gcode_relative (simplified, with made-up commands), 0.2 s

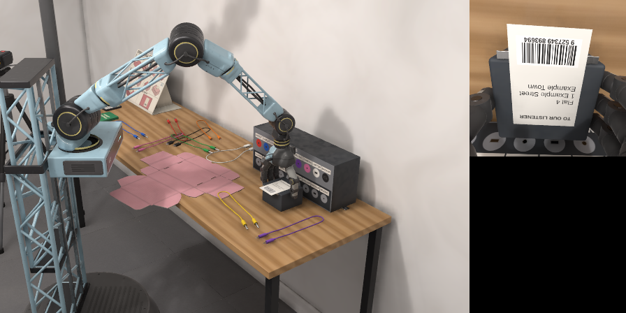R 817 36 73, 4 3 -100, -57 82 1, 115, tips 0 -73 176, 30 65 179, 0 65 179, -30 65 179. Base. Camera 611 -1929 1112, 1 91 -42, 100 -1 0

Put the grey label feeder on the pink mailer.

G91 G1 X-2.8 Y-2.3 Z3.7 A0.0 B0.0 C0.0 S100.2
M100 (middle) 0.0 1.2 -0.5
M100 (ring) 0.0 1.1 -0.4
